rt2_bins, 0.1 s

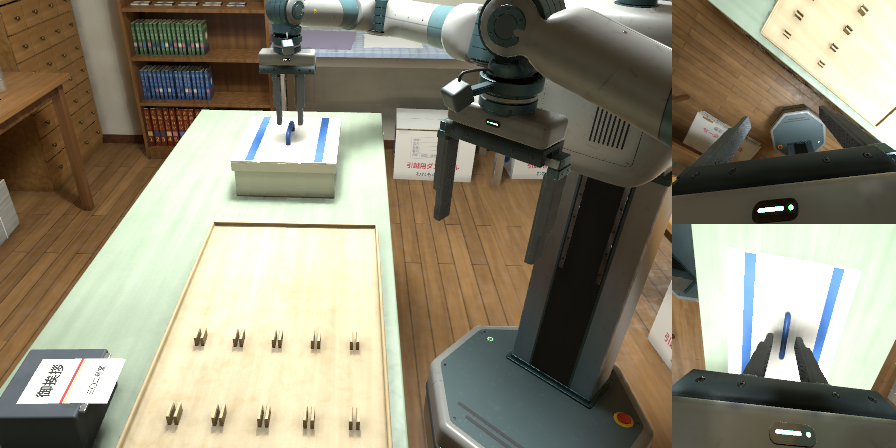R 310 -641 145, 1 0 -100, 70 -72 0, 40. L 550 66 257, 0 0 -100, 0 -100 0, 128. Base. Camera 1094 366 632, -58 -62 -53, -73 68 0

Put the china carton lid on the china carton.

0 124 135 142 128 128 128 96 128 128 128 128 128 128 0 128 128 128
